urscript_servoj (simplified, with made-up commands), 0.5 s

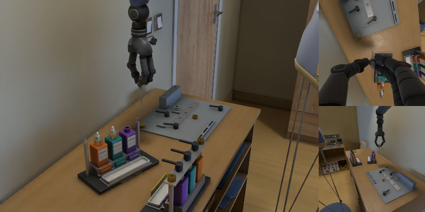R joints 102 48 -114 110 -73 3 23, 708 -303 289, -1 0 -100, -62 79 1, 12, tips 0 -19 177, 15 16 178, -15 17 178. Torso joints 878. Base. Camera 705 1090 841, -5 -90 -43, -100 5 1
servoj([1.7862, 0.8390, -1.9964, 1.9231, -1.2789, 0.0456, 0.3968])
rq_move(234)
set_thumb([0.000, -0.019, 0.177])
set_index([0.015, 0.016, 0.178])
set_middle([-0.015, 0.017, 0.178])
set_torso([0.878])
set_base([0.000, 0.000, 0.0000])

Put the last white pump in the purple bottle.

servoj([1.8147, 0.6250, -2.0212, 1.8257, -1.2289, 0.1182, 0.4733])
rq_move(255)
set_thumb([0.000, -0.015, 0.175])
set_index([0.015, 0.013, 0.177])
set_middle([-0.015, 0.013, 0.177])
set_torso([0.879])
set_base([0.000, 0.000, -0.0001])
